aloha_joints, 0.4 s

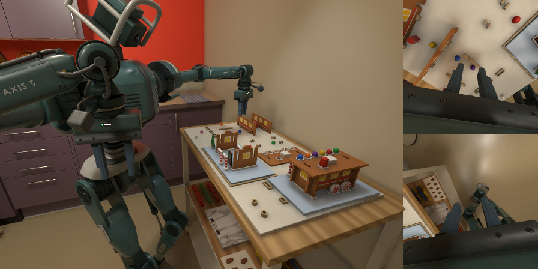R joints 103 77 -78 131 108 -106 -74, 310 -301 223, 0 0 -100, -76 -65 0, 40. L joints 81 91 -75 108 -88 96 0, 353 472 145, -1 0 -100, -29 -96 0, 28. Torso joints 424. Base. Camera 620 -542 446, -41 83 -38, 90 44 0
[1.408, 1.594, -1.302, 1.885, -1.532, 1.675, 0.005, 0.26, 1.790, 1.350, -1.369, 2.278, 1.885, -1.852, -1.296, 0.36, 0.424, 0.000, 0.000, 0.000]

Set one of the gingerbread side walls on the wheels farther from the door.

[1.368, 1.624, -1.306, 1.714, -1.557, 1.632, -0.493, 0.26, 1.790, 1.350, -1.369, 2.278, 1.885, -1.852, -1.295, 0.36, 0.424, 0.000, 0.000, 0.000]
